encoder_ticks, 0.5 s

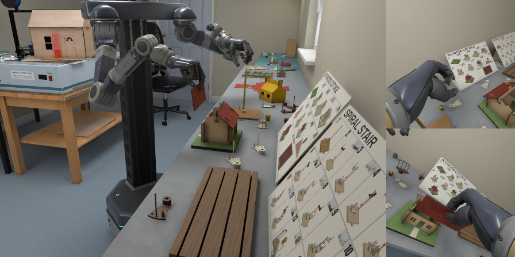R joints 26 43 -39 100 44 -70 -9, 574 -60 211, 31 25 -92, 71 58 40, 0, tips 15 40 124, 24 52 125, 7 52 125, -10 41 58, -20 38 54. L joints 72 69 -79 131 25 -71 86, 502 220 271, 55 -28 -79, -80 -43 -41, 22, tips 15 -29 124, 24 -65 125, 7 -66 125, -10 -40 66, -21 -39 59. Torso joints 559. Base. Camera 1427 -674 438, -77 54 -35, 57 82 0
2342,2539,1600,3181,2548,1253,1949,0,15,40,124,24,52,125,7,52,125,-10,41,58,-20,38,54,2864,2835,1146,3537,2331,1238,3031,22,15,-29,124,24,-65,125,7,-66,125,-10,-40,66,-21,-39,59,559,0,0,2048

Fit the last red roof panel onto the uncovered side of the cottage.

2343,2537,1600,3182,2547,1254,1948,0,20,72,107,19,35,117,5,36,115,-10,40,59,-19,38,54,2618,2759,1160,3617,2170,1053,3283,22,15,-28,124,24,-65,125,7,-66,125,-10,-40,65,-21,-39,59,560,0,0,2048
